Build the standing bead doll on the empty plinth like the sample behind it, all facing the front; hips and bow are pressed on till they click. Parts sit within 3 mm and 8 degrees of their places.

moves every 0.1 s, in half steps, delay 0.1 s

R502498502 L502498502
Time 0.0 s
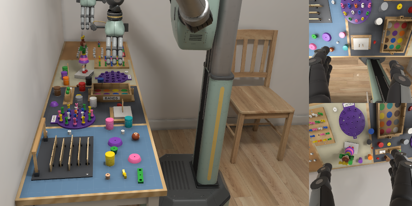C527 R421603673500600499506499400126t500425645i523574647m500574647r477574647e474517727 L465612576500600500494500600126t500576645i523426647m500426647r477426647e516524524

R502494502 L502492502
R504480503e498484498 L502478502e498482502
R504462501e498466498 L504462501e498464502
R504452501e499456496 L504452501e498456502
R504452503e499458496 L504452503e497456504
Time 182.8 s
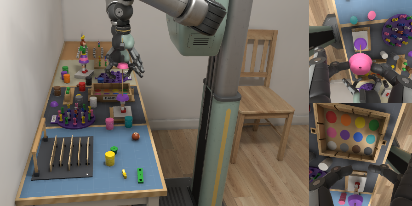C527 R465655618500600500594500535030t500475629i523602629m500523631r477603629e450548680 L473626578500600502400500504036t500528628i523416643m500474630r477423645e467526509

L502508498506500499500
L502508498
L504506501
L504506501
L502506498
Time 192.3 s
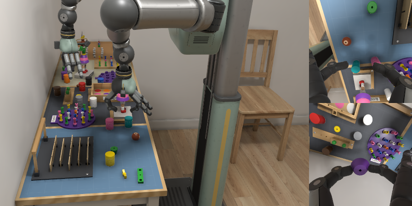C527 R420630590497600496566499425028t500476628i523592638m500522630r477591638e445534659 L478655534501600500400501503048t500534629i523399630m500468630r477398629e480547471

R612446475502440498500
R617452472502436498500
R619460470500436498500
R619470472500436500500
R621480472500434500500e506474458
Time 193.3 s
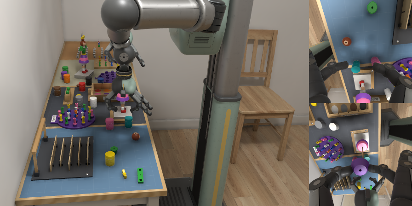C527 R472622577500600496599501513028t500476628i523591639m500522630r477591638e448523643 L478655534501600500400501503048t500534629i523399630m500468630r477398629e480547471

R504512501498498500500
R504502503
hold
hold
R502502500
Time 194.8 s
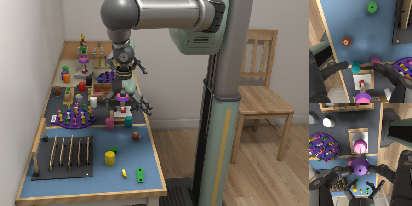C527 R472629577500600495599500515028t500476628i523591639m500522630r477591638e446528642 L477655534501600500400501503048t500534629i523399630m500468630r477398629e480547471

hold
hold
R504512501494500499500
R504526503486500498500
R504534503474500496500
R504538503463500493500
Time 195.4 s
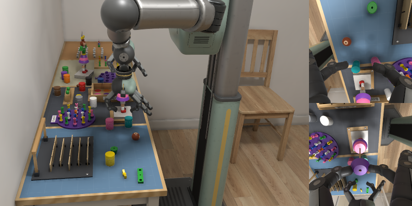C527 R473634576502599484599500515028t500476628i523591639m500522630r477591638e444534649 L477655534501600500400501503048t500534629i523399630m500468630r477398629e480547471

R504542503453500492500e506588636
R503544505448500493500e526602649
R506540503452500494500t500504499i500503498m500494498r500498501e540602639
R504536503462500495500t500505498i500501499r500497502
R502538502476500499500m500493497r500495503
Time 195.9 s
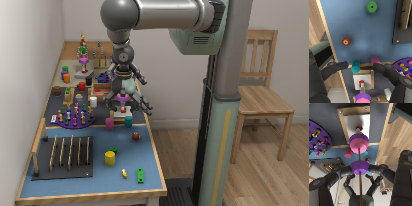C527 R473644576508585448599500514029t500475629i523591639m500522630r477590639e451559684 L477655535501600500400501503048t500534629i523399630m500468630r477398629e480547471

R502542502488500498500t500506497i500498501r500494503
R502534500496500499500i500496503
R504526501i500494504r500495502
R504516501i500495503r500495503
Ri500499500r500495502
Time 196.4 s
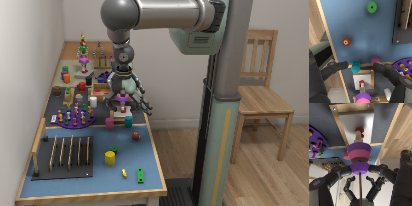C527 R472653576508581441599501514029t500475629i523587641m500522630r477582643e454567687 L477655534501600500400501503048t500534629i523399630m500468630r477398629e480548471

Ri500499500m500493498r500496502
Ri500498501
Rt500505498m500495498
Rt500502499i500499500m500498499r500501500
Rt500499500i500501499m500501500
Ri500502499
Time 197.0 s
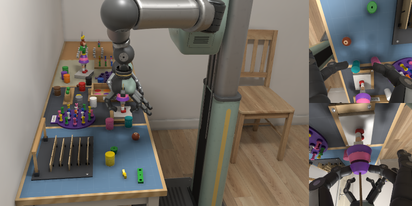C527 R472654576508581441599501514029t500475629i523584643m500522630r477579645e454567687 L477655534501600500400501503048t500534629i523399630m500468630r477398629e480548471

R504498501t500499500m500501500
Rt500499500m500501500
Rt500496500m500503500
Rt500494501i500505497m500506500r500508496
Rt500494500i500511493r500513492
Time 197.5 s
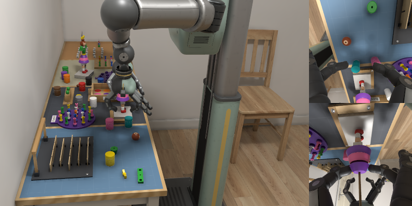C527 R473654576508581442599501514036t500471629i523586641m500525630r477580644e454567687 L477655534501600500400501503048t500534629i523399630m500468630r477398629e480548471

Rt500497499i500511492r500517489
R502496500t500500499i500509493r500515489
R502482502i500508494r500511491
R499470506502500500500i500506495r500507494
R495466524506498501500r500504497
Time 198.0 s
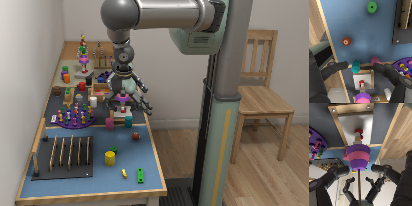C527 R472651577508581442599501514042t500469628i523599632m500529630r477599632e454565688 L477655534501600500400501503048t500534629i523399630m500468630r477398629e480548471

R490472543510496501500i500502498e509454521
R478482556514488502500r500501499e511452522
R466492560516476502500i500501499
R456500557518466504500
R453506552517460506500
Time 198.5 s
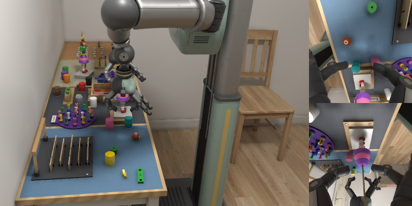C527 R466646590513587452596500527042t500469629i523602629m500529630r477602629e457554693 L478655535501600500400501503048t500534629i523399630m500468630r477398629e480547471

R447508545517450506500r500501500
R444512541517440506500
R441514536517434508500e465464431
R441516534515432510500
R443516533513432512500
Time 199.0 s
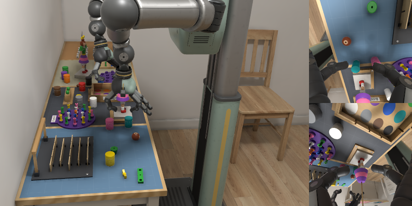C527 R449650603526594480564499577042t500469629i523603629m500529630r477603629e450545680 L477655534501600500400501503048t500534629i523399630m500468630r477398629e479548471

R443518533512430516500
R441520532510428517500
R443524533508428517500e484500451
R443524531504426517500e489520474
R446526529502426516500e492516483
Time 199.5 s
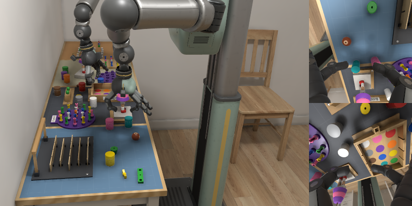C527 R434656612519598502509497600042t500469629i523603629m500529630r477603629e445544667 L477655534501600500400501503048t500534629i523399630m500468630r477398629e480548471

R445528531500426518500e495512489 L502498502
R445530531498428518500e499522508
R450536527496436516500
R456540524496446512500
R467534520497460510500
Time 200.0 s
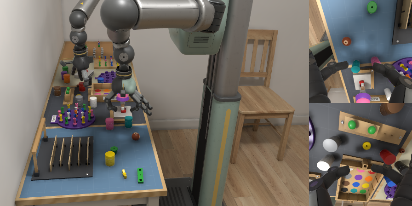C527 R419665620500600507447495584042t500469629i523603629m500529630r477603629e445548667 L477655535501600500400501503048t500534629i523399630m500468630r477398629e479547471

R480526511497474506500
R491514507497488504500
hold
hold
hold
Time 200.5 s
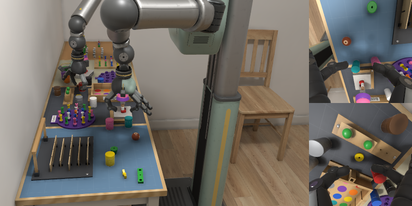C527 R414670622495600504434494575042t500469629i523603629m500529630r477603629e445550668 L477655535501600500400501503048t500534629i523399630m500468630r477398629e479547471

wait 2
Rt500504500m500497500
R502502500t500505500m500495500
R502514500
R500530502t500501500
R500540502t500506498i500496504m500491496r500497502e497538494 Le500502500
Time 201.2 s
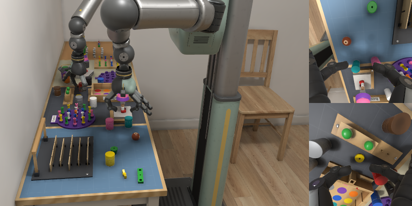C527 R414674622495600504434494575033t500473629i523603629m500524630r477603629e445552667 L477655535501600500400501503048t500534629i523399630m500468630r477398629e479547471

R502544502t500501500i500500501m500499500r500499500e498550498
R504538503t500501499i500499501m500496499
R502526500t500499501i500501499m500503502r500502498
R502512500i500502498
Rr500501500
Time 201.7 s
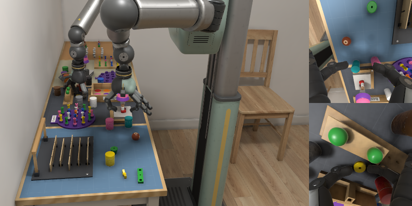C527 R414682622496600505434494575030t500475629i523601631m500522630r477602629e444560667 L477655534501600500400501503048t500534629i523399630m500468630r477398629e479548471

R502498500500502500500r500501500
hold
hold
Rt500502500i500502498m500499500
Rt500506500m500495500
R502498502t500509500m500492500
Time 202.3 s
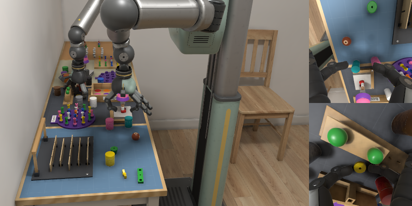C527 R414682622496600505434494575028t500476629i523600631m500522630r477603629e444560667 L477655535501600500400501503048t500534629i523399630m500468630r477398629e479548471

Rt500511500m500489500
Rt500500499i500502498m500498499r500499500
Rt500500499i500499501m500497498r500497503
Ri500497503m500497497r500495505
Rt500503498i500495504m500495498r500495504
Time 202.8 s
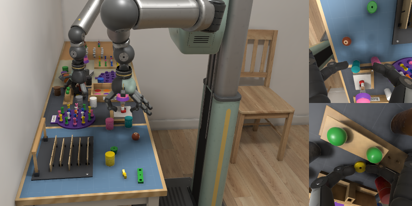C527 R414682622496600505434494575019t500480628i523598633m500517629r477598633e444560667 L477655535501600500400501503048t500534629i523399630m500468630r477398629e479548471

Rt500503499m500496499r500495504
Ri500496503
Ri500496503r500498502
R502498500t500503499i500495503m500495498r500498502
R502482500i500495504r500497502
R502460500t500504499i500494504m500494498r500496503
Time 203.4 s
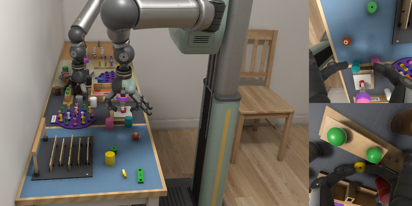C527 R414681623495600505434493575018t500481628i523593637m500517630r477594636e445559667 L477655534501600500400501503048t500534629i523399630m500468630r477398629e479548471

R502434500i500493504r500497502
R504414499i500498501r500499501
R515404492
R529404480
R547406464500500498500
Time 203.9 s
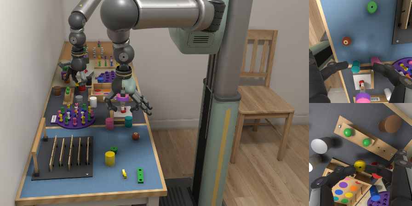C527 R416661621495600504434494575018t500481629i523584643m500517630r477590640e447545673 L477655535501600500400501503048t500534629i523399630m500468630r477398629e479548471

R563410452
R576416444500500498500
R581422440498500498500e504454474
R583430439499500496500t500504498i500504497e501456464
R588436435
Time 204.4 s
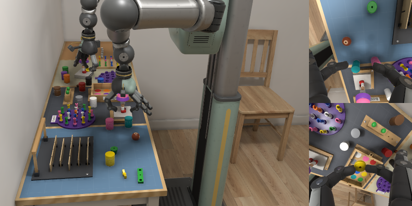C527 R437636605497600503434495575018t500481629i523585643m500517630r477589640e448532668 L478655534501600500400501503048t500534629i523399630m500468630r477398629e480548471

R590440432
R590446432498500498500e507446432
R592452432499500496500e512440427
R592460434
R583476441
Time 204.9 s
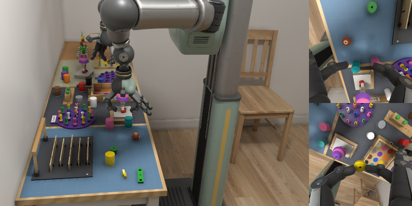C527 R459623588498600503434497575018t500481629i523584643m500517630r477589640e450519649 L477655534501600500400501503048t500534629i523399630m500468630r477398629e479548471

R567492451498500498500
R545508468
R524518483498500498500
R511514495
hold
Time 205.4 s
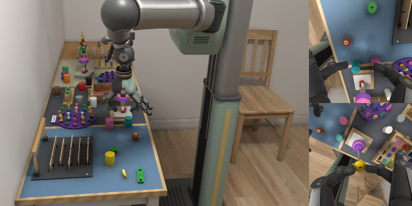C527 R472624578500600502434498575018t500481629i523584643m500517630r477589640e449520638 L477655534501600500400501503048t500534629i523399630m500468630r477398629e479548471

hold
hold
hold
R502504500502500498500
R502508500503500496500
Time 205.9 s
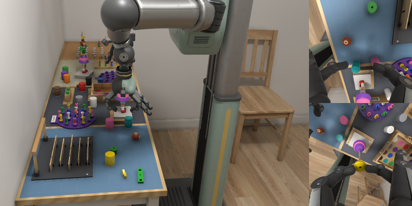C527 R472624578500600503434498575018t500481629i523584643m500517630r477589640e449521638 L478655534501600500400501503048t500534629i523399630m500468630r477398629e480548471

R502510500503500496500
R502508502
R502506502
R502504502
R502506502
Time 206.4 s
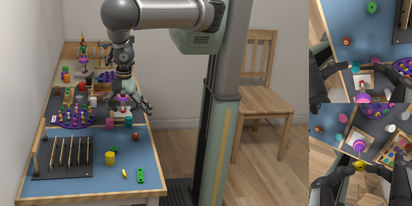C527 R472627578502600504434498575018t500481629i523584643m500517630r477589640e448523637 L477655534501600500400501503048t500534629i523399630m500468630r477398629e480548471

R502506502
R502504500
hold
R504500503
hold
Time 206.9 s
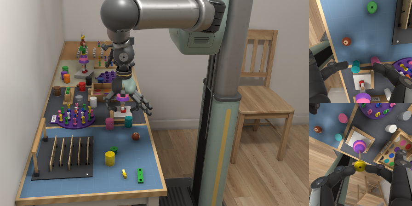C527 R472628578502600504434498575018t500481629i523584643m500517630r477589640e448523636 L477655534501600500400501503048t500534629i523399630m500468630r477398629e480548471

hold
hold
R500516502
R500534502
R502548500
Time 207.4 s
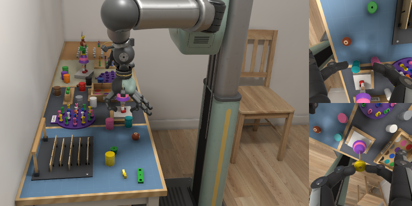C527 R472633578502600504434498575018t500481629i523584643m500517630r477589640e447526636 L478655534501600500400501503048t500534629i523399630m500468630r477398629e480548471

R502554500498500500500
R502556502
R502552502
R502538500
R502524500
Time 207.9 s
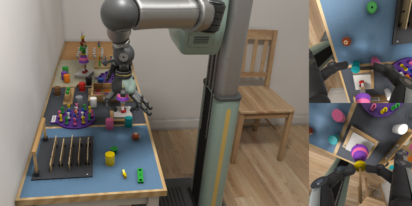C527 R472646578503600504434499575018t500481629i523584643m500517630r477589640e444536632 L477655534501600500400501503048t500534629i523399630m500468630r477398629e480548471

R502512502
hold
hold
hold
Rt500502499i500503498m500497499r500501500 L498508484t500497500m500503501
Rt500500499i500501500m500499500 L493518461500500498500t500496500m500505501
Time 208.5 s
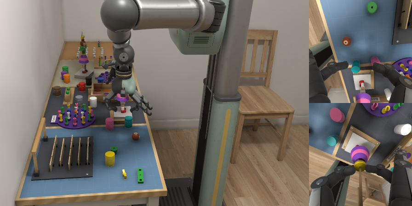C527 R472647578502600503434499575018t500481629i523584643m500517630r477589640e444538632 L477655534501600500400501503048t500534629i523399630m500468630r477398629e481548470

Rt500499500m500501500 L489530432m500505500
L486540411501500496500t500497500
Rt500498500m500502500r500499501 L485544405501500496500t500497499m500502499e571534439
Rt500496500i500509494m500505500r500506496 L484540411499500496500t500495498i500501500m500505498r500503503e559532454
Rt500494500i500510493m500506500r500510493 L487530432t500499500i500499499m500501500r500499500
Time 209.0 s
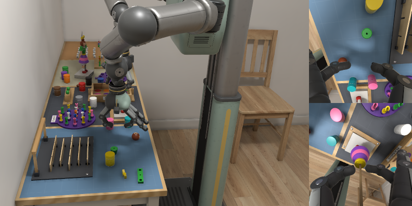C527 R472647577502600503434499575020t500480629i523584643m500518631r477589640e444537632 L474665513504600500400504503038t500529629i523399631m500473630r477398629e497555455

R501496504r500507495 L492518456t500499500i500497498m500499500
R501484504t500497500i500509493r500505496 L499508480i500497498m500498501r500499499e515510490
R502466502i500510492r500504496e507472505 Li500497497e505510497
R502446502 L502498502
R502430502r500504497 Li500499499
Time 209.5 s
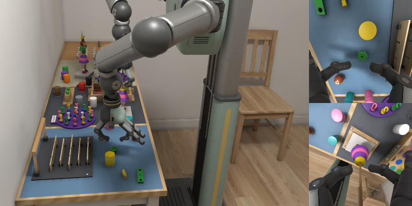C527 R472640578502600503434499575031t500475629i523600631m500523631r477596635e445532633 L472669504505600500400505503036t500528629i523399631m500474630r477399630e501557452

R504422503r500503497 Li500497497r500498498
R501420504i500501499
R498434514i500501499r500504497 Li500497497
R498454526500502500500r500504497
R494476542500506500500 Li500497497
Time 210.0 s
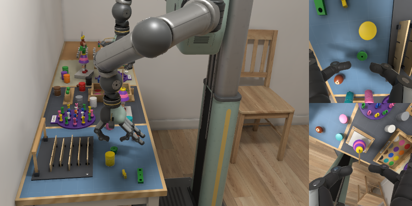C527 R472622580502600503435499576031t500475629i523602629m500523631r477597634e449520642 L472669504505600500400505503036t500528629i523400631m500474630r477399631e501557452

R492496555498506500500r500504497
R488520571498508502500r500504496
R487542581498510502500e500524575
R486560589498510502500r500504497e499540583
R485576593498510502500e498558587
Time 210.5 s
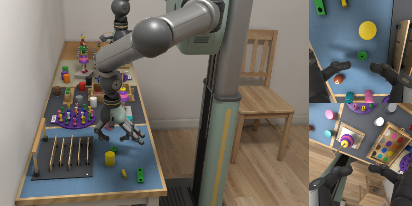C527 R468628597501600501440500580031t500475629i523602629m500523631r477599632e449525662 L472669504505600500400505503036t500528629i523400631m500474630r477399631e501558452

R487580583498510502500
R490580571498508502500r500501499
R493570552500506502500
R495560536500504502500
R498544518500502502500
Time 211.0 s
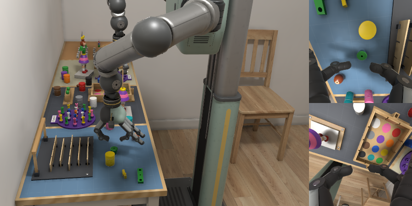C527 R465649616501600499446501584031t500475629i523603629m500523631r477603629e450542678 L472669504505600500400505503036t500528629i523400631m500474630r477399631e501557452

R501530508
R501516504
hold
hold
hold
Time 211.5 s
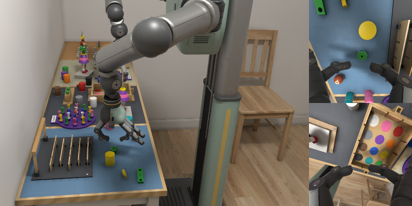C527 R465655618500600499447501585031t500475629i523603629m500523631r477602629e450545679 L472669504505600500400505503036t500528629i523400631m500474630r477399631e501557452

L502514502500500498500
L500530502
L502540502
L502542500
L502536500
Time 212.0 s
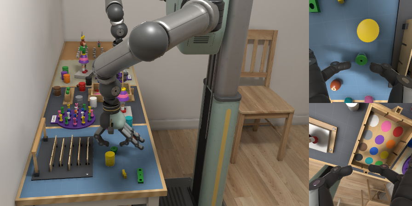C527 R465655618500600499447500585031t500475629i523603629m500523631r477602629e449545679 L472678504506600500400506503036t500528629i523400631m500474630r477399631e499562454

L502524500
L502512500
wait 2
Lt500498500i500498498m500502500r500498498
L502500502t500495500m500505500
Lt500492500m500508500
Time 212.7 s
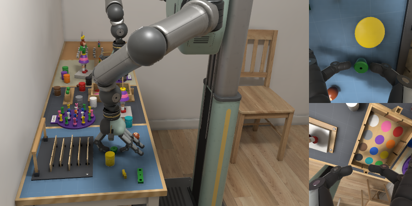C527 R465655618500600499447500585031t500475629i523603629m500523631r477602629e449545679 L472681504506600500400506503035t500527629i523400631m500474630r477399631e498564454

Lm500507500r500498498
Lt500499500i500498498m500503499r500499499
Lt500503500i500497497m500501500r500498498
Lt500503499m500502499
Lt500499499i500499499m500506498r500500499
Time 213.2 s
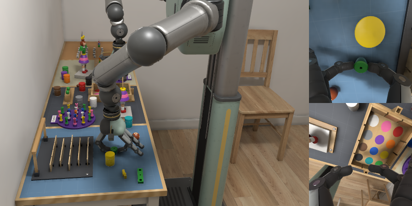C527 R465655618500600499447500585031t500475629i523603629m500523631r477602629e449545679 L472681504506600500400506503025t500524629i523401632m500481630r477400632e498564454

Lt500497498i500503503m500507497r500504503
Lt500498501i500496497m500500501r500497497
Lt500498500m500500501
Lt500496499i500498498m500503499r500495496
Li500505504m500506497r500501501
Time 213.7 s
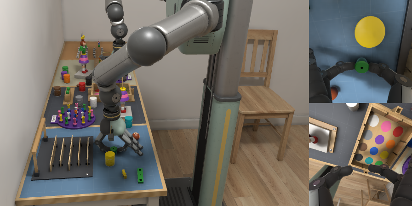C527 R465655618500600499447500585031t500475629i523602629m500523631r477602629e449545679 L472681504506600500400506503022t500522629i523399630m500483630r477402633e498564454

L502496502t500495498m500507497r500505504
L503482508t500496499i500506505r500507505
L502466516i500506505r500506505
L503450535i500507505
L503436555i500507505r500504503
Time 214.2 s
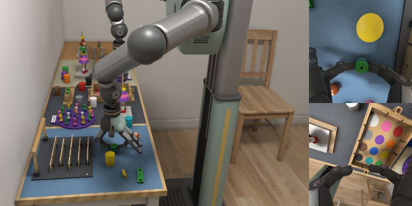C527 R465655618500600499447500585031t500475629i523603629m500523631r477602629e449545679 L472676507506600500400506503020t500521629i523406637m500484630r477408638e497561455

L502424571i500504502r500502502
Re500500500 L501416581i500503502e446460541
L503414585e443454549
L504414587i500504502e442450559
L504418589i500502501e442434567
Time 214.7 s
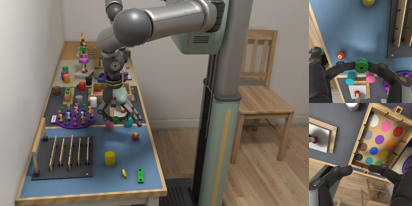C527 R465655618500600499447500585031t500475629i523603629m500523631r477602629e449545679 L472655527505600500400505503020t500521629i523412641m500484630r477412641e484550466

L502420587e447428578
L504420589i500503501r500499499e455426581
L504420591e466418584
L503424593e474426585
L503428593i500504502
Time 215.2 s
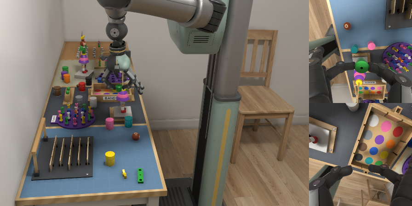C527 R465655618500600499447501585031t500475629i523603629m500523631r477602629e449545679 L472631555505600499400505503020t500521629i523418643m500484630r477415643e472529488

L504438591
L505450585
L502470573
L502494557
L504514533
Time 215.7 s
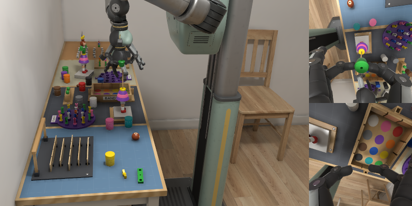C527 R465655618500600499447501585031t500475629i523602629m500523631r477602629e449545679 L472620575505600499400505503020t500521629i523421645m500484630r477416643e468523508

L502522512
L502516502500500500500
hold
hold
hold
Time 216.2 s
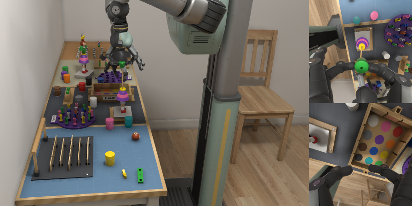C527 R465655618500600499447501585031t500475629i523603629m500523631r477602629e450545679 L473624578506600499400506503020t500521629i523421645m500484630r477416643e466525510

hold
hold
L503500496
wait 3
L504500499498500502500
L508504497493500505500
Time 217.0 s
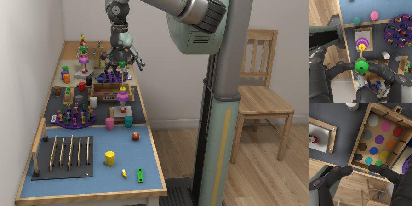C527 R465655618500600499447501585031t500475629i523603629m500523631r477602629e450545679 L473624578506600499400506503020t500521629i523421645m500484630r477416643e466525511

L508506497491500507500
L506506499
L502506500
L502508498
L503508496
